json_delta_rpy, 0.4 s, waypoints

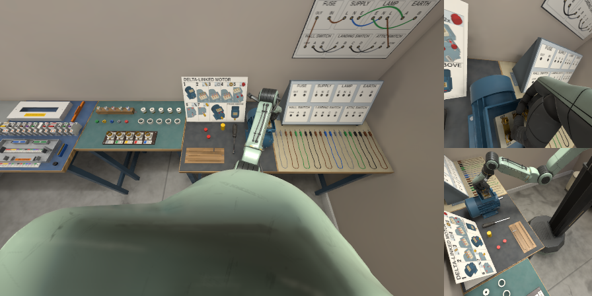R 723 -33 188, -13 8 -99, 86 -49 -15, 0, tips 20 44 129, 24 67 132, 8 54 76, -14 52 68. Base. Camera 92 21 914, 46 15 -88, 31 -95 0

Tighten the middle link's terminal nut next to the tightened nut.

{"arm": {"position": {"x": -0.4, "y": -0.2, "z": -0.1}, "rotation": {"roll": -0.1, "pitch": 0.1, "yaw": -1.4}, "thumb": {"thumb_x": 5.9, "thumb_y": 24.9, "thumb_z": -16.7}, "index": {"index_x": 6.1, "index_y": -24.1, "index_z": -17.5}, "middle": {"middle_x": 0.0, "middle_y": -0.8, "middle_z": 0.6}, "ring": {"ring_x": 0.0, "ring_y": 0.1, "ring_z": 0.0}}}
